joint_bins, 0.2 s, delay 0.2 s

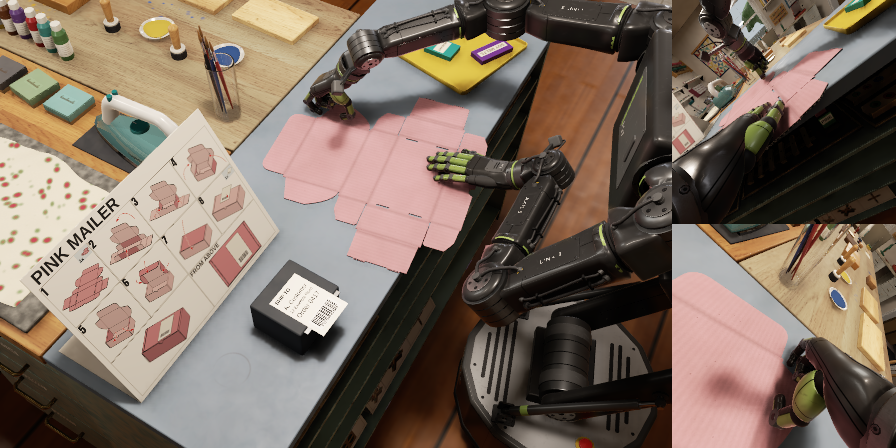R joints 82 17 -94 46 68 -60 47, 681 -165 861, -15 2 -99, 97 -18 -15, 29, tips 16 17 107, 16 77 108, 6 44 74, -10 40 66, -21 39 60. L joints 45 12 -95 120 -8 -96 83, 337 -73 817, 25 -7 -97, -93 25 -26, 33, tips 55 -104 74, 27 -146 93, 4 -158 96, -18 -147 94, -40 -123 85. Torso joints 409. Base. Camera 341 941 1955, 18 -59 -79, -96 -28 -1

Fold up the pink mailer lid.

128 131 128 134 126 127 132 77 128 128 128 128 128 128 128 128 128 128 128 128 128 128 128 128 128 128 128 128 128 128 43 128 128 128 128 130 130 128 129 129 128 128 128 128 128 128 128 128 128 128
